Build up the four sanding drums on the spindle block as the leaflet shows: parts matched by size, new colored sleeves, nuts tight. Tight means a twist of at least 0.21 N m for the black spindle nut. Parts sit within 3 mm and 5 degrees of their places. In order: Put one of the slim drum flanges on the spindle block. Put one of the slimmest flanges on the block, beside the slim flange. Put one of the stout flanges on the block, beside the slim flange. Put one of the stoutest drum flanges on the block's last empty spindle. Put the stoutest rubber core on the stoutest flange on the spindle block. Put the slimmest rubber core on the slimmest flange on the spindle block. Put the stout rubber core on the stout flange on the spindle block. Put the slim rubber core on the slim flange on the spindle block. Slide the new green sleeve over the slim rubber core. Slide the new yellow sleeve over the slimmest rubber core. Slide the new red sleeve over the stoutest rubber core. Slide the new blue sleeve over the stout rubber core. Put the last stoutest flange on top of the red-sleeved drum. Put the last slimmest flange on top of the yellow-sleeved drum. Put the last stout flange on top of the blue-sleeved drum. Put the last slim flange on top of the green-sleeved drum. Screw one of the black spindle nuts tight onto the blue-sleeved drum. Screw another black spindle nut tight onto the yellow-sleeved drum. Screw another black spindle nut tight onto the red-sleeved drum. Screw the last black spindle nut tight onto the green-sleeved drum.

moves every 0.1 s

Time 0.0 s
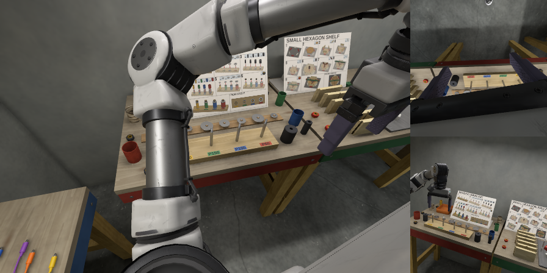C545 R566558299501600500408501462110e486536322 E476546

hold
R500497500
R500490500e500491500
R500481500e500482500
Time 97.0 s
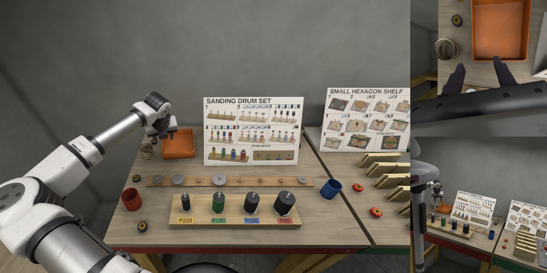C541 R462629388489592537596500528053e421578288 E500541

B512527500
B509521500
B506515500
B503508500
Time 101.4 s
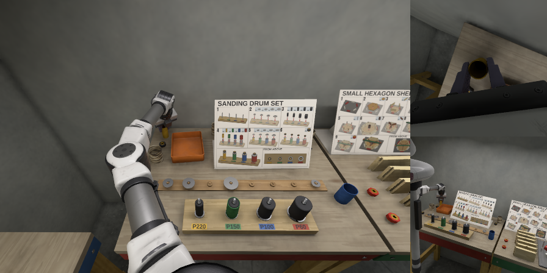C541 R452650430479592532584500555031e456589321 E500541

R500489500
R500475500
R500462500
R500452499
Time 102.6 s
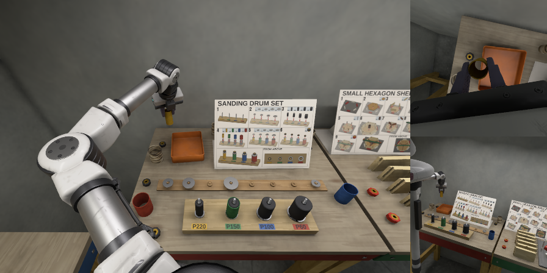C541 R467613409484592536592500539031e439570307 E500541

R530502455499511500500
R525502463499509500500
R519502473499507499500
R512502484499504499500
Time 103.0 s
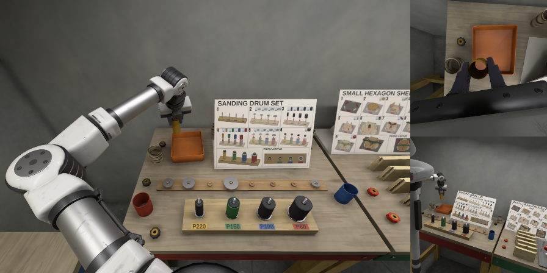C541 R475613395489592538596500528031e432570299 E500541

R506501492
hold
R500500500
hold
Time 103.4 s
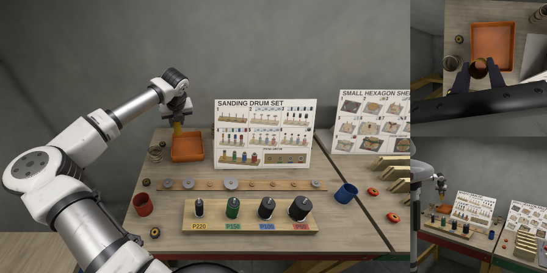C541 R476613394489592537596500528031e431570298 E500541

B499500500
B491500500
B477500500
B460500500
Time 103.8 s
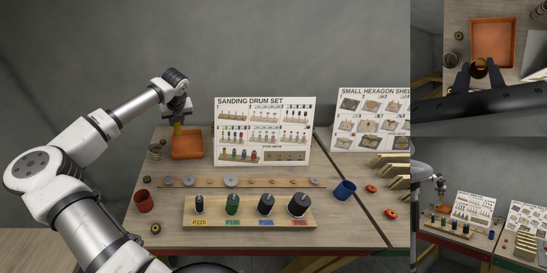C541 R476614394489592537596500528031e431570299 E500541

B447500501
B441500501
B442500501
B449501500
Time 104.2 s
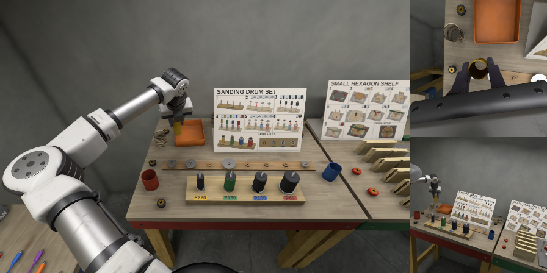C541 R476613394489592537596500528031e431570301 E500541

B461501500
B478500500
hold
hold
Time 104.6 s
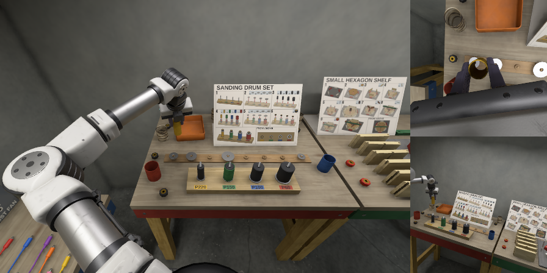C541 R476613395489592538596500528031e431570299 E500541

hold
hold
hold
hold
